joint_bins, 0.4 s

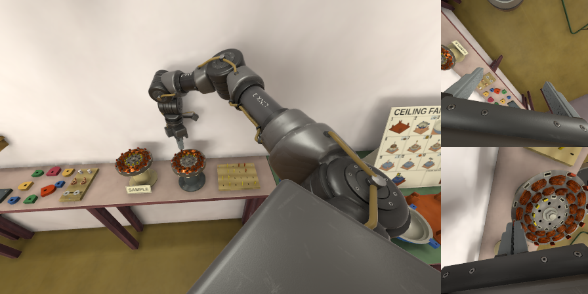R joints 100 28 -120 66 -72 20 50, 624 -338 175, -4 1 -100, -98 21 4, 2. L joints 139 11 -138 67 -81 56 130, 583 246 498, 0 0 -100, 0 100 0, 110. Torso joints 791. Base. Head -46 43. Camera 108 -60 692, 51 -53 -68, -72 -69 0

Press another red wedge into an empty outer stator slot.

123 121 123 111 127 139 118 6 128 127 128 127 128 128 128 255 128 128 128 128 128 128
